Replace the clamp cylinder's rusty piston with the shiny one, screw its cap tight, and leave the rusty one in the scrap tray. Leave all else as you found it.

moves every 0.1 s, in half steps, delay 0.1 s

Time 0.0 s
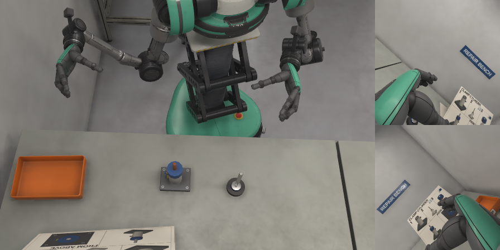C563 R419726405570502429429489430096t515488623i521606624m504606625r487607622l472604602e460791465 L554719384419511442443512582096t515512623i521394624m504394625r487393622l472396602e616782476

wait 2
Li501500500r500511501l500502501
Li502500500m501500500r500542494l502524507
Lm502500500r502564467l506554496
Lr503551448l507561468
Li501500500r502524456l504538454
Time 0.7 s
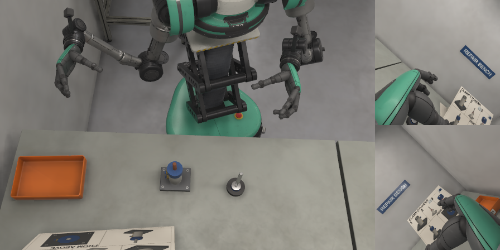C563 R419726405570502429429489430096t515488623i521606624m504606625r487607622l472604602e460791465 L554719384419511442443512582096t515512623i523395624m505394625r488449603l476437606e616782476

Lr501504479l502512463
Ll500500483
Lr500499495l501500494
hold
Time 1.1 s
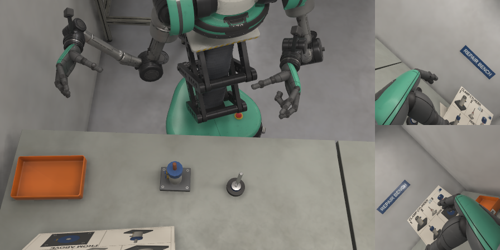C563 R419726405570502429429489430096t515488623i521606624m504606625r487607622l472604602e460791465 L554719384419511442443512582096t515512623i524395624m506394625r490461570l479461561e616782476

Ri501500500r500489501l500498501
Ri502500500m501500500r500458494l502476507
Rm502500500r502437467l506446496
Rr503449447l507439468
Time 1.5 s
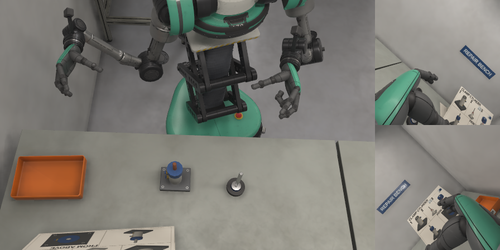C563 R419726405570502429429489430096t515488623i522605624m504606625r487578620l473590608e460791465 L554719384419511442443512582096t515512623i524395624m506394625r490460566l479461559e616782476

Ri501500500r502476456l505461455
Rr501496479l501489465
Rl500501483
Ri500498501r500501495 Li500502501
